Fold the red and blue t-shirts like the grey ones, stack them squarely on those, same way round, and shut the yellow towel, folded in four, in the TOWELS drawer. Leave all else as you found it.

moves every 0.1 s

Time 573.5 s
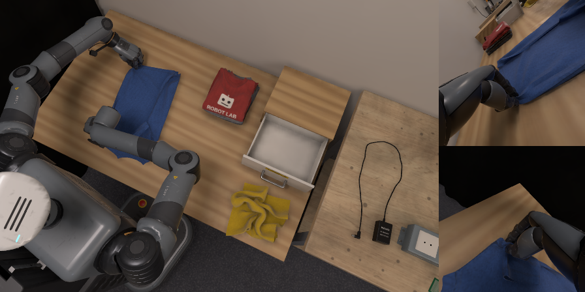C573 R386795354506600498404507526000t516535624i524552625m506550626r487548621e479725303 L413794437505600499404505526000t516464625i524450625m506449626r487453621e354718371

R504490500501500504500 L501495499501500504500t505466485i499518492m500512494
R506486499502500506500m500489494 L503491499501500505500
R507485498502500507500e518497494 L505488499501500506500t505466485
R511486497502500509500 L508487498502500508500
R515487496503500510500 L510488498503500509500
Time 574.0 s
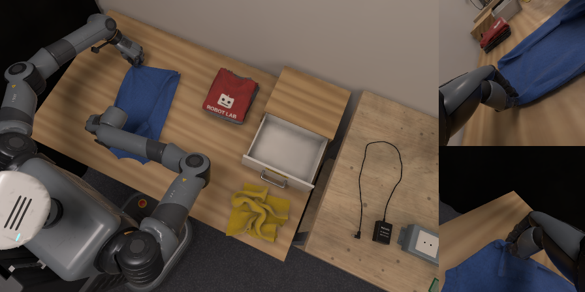C573 R389788354495600502404494526000t516536623i524552625m506550626r487548621e488725300 L414789436494600501404494526000t516464625i524450625m506449626r487453621e352715372

R519490495503500511500 L513492496504500511500
R521492494503500513500 L516493496504500512500
R522497494503500513500 L516497496503500513500
R520502495503500513500 L515502496503500513500
R518504496503500512500 L513504497504500512500
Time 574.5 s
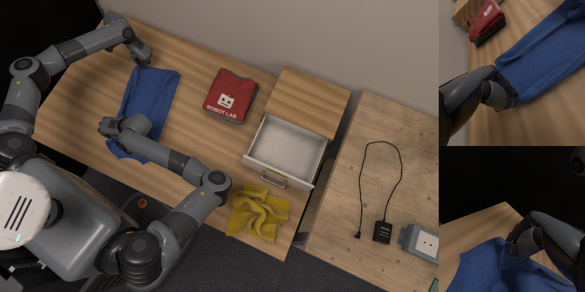C573 R399785351472596508408470525000t516536623i524552625m506550626r487548621e503728287 L422786435472596507408471525000t515464625i524450625m506449626r487453621e359712374

R516505496503500511500 L511504497503501511500
R513507496502499510500 L510505497503501509500
R511508496502499509500 L509506497502500507500
R510508497502500507500 L508507497502500506500
R508508498502500506500 L506506498502500505500
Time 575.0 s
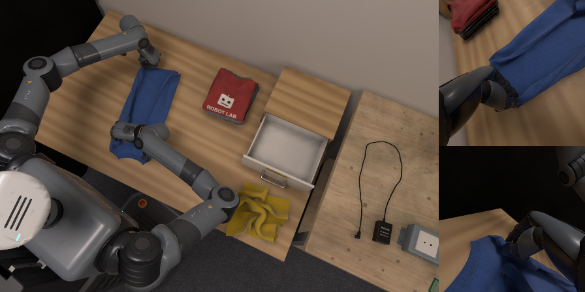C573 R406788349455588513415453523000t516536623i524552625m506551626r487548621e507735277 L426789433457589512414455523000t515464625i524450625m506449626r487453621e368713375

R504505499501500504500e499508492 L503504499
Re500501499
R500500500
hold
hold
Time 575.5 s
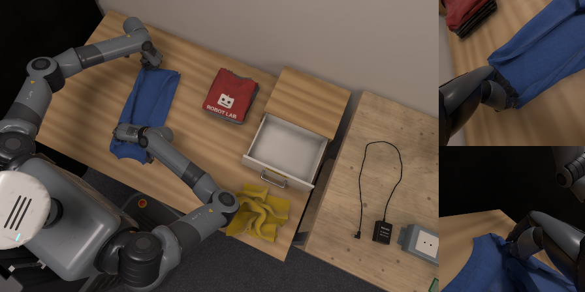C573 R407789349452587513416450523000t516536623i524552625m506551626r487548621e507737275 L427790433455588512415453523000t515464625i524450625m506449626r487453621e369713375

hold
hold
R503500499 L503500499
R506500498 L506501499
R508500498 L507501498
R508501498 L506500498
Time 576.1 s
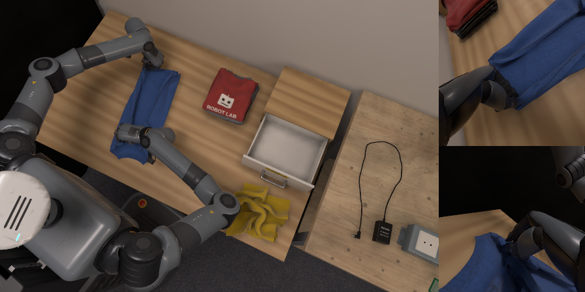C573 R409789348452587513416450523000t516536623i524552625m506551626r487548621e508737273 L429791433455588512415453523000t515464625i524450625m506449626r487453621e371713375

R505501499 L504500498
hold
L500500500
hold
hold
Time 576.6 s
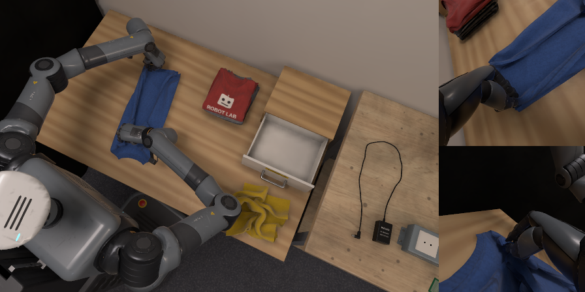C573 R410790348452587513416450523000t516536623i524552625m506551626r487548621e508737272 L430791432455588512415453523000t515464625i524450625m506449626r487453621e371713375

R500499499500500499500t504520492i499491495m500495496r500505501 L501500500499500498500t504476490i499510495m500505495r500495501
R501499499499500498500t502503498i501505499m500509500r499510500 L502500499499500495500t502494497i501494501m500491500r499490500
R503499500499500496500t501490500i501513501m500514499r498522502 L503500499498500493500t502508499i501485500m500488499r498479502
R504498500499501495500t501487501i501515500m500512499r499515500 L504500499497500492500t502512499i501485500m500488499r499486500
R505498498498501494500t500487501i501512500m500511499r499510499 L505500498497500491500t501513500i501485499m500490498r499491499
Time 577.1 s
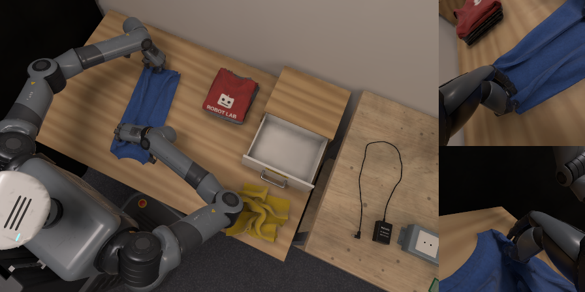C573 R412789348458590512414456524020t517528623i525566625m506564625r486567622e510734274 L432791432465593509410464525018t517471623i525435625m506436625r486435622e370714374

R506499498498501493500t500494501i500505500m500505500e508480510 L507500498497500490500t500506500i501495499m500495499
R506499498498501493500t500499500e507480510 L509500498498500490500t500501500m500498500
R507498498498502493500i500499500e506485505 L509501497498500491500i500502500
R507499498498502494500e505490502 L508500497498499492500
R506498498499501496500e504491502 L508498498498499493500
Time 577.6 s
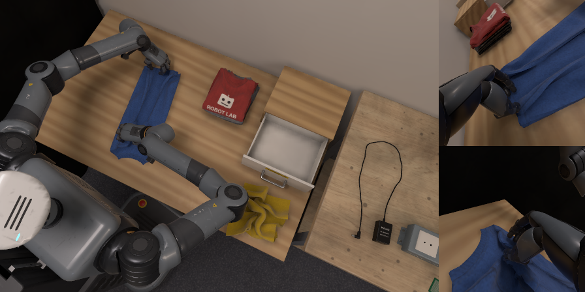C573 R416789346469595510410468528026t517526623i525568625m506568625r485568621e513725278 L437791430481598505405481525024t517474623i525433624m506433624r486433621e367716374

R506493498498503495500e506489501 L506493497498498495500
R507485499498505494500 L504487494499497495500e487494502
R507482498498506494500 L502484492499496495500e481492501
R507483497498507493500 L501483491499495495500
R508487497497509494500 L499485490499494495500
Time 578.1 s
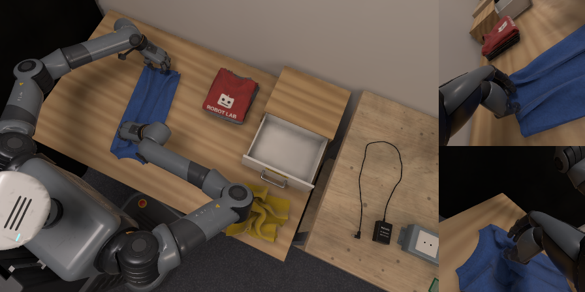C573 R420781345481598509410479539026t517526623i525568625m506568625r485569621e517720277 L439783427491600502402490519024t517474623i525433624m506433624r486433621e359714374

R509490497497511495500 L495487489499492496500
R510493496497513496500 L489488485499489497500
R510493496498514496500 L484488480500487497500
R511494495497515496500 L478489473500486497500
R511495495497517497500 L474490468500485498500
